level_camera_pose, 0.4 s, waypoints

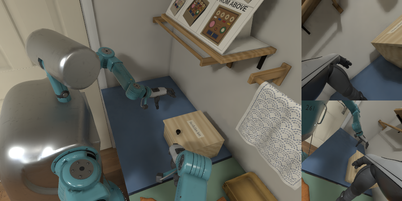R 94 613 328, 0 100 0, -5 0 100, 96, tips 15 -12 123, 21 106 124, 4 106 125. L 96 685 760, 41 89 19, -80 46 -38, 96, tips 15 12 123, 21 -105 124, 4 -106 126. Base. Camera 807, 1 67 75, 100 -2 0
R524653332500600500495500600096t500500500i500500500m500500500 L524671440541589519420546462096t500500500i500500500m500500500 B500500500

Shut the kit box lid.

done
